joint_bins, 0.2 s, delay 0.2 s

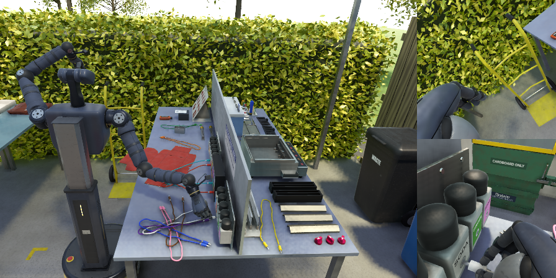R joints -29 23 127 67 -9 -58 72, -356 -743 73, 0 -53 -85, -100 -1 0, 0, tips 15 37 124, 16 57 125, 7 45 62, -10 43 55, -22 42 50. L joints 129 33 -83 85 91 -99 52, 529 143 589, 0 0 -100, -100 0 0, 96, tips 15 12 123, 21 -106 124, 4 -106 125, -13 -107 122, -28 -104 102. Torso joints 761. Base. Camera -1447 -628 1081, 89 -7 -45, -6 -100 4

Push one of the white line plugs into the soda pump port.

126 132 128 122 126 130 130 0 128 121 133 126 136 134 128 128 129 128 128 128 128 127 129 128 127 128 127 128 128 128 255 128 128 128 128 128 128 128 128 128 128 128 128 128 128 128 128 128 128 128
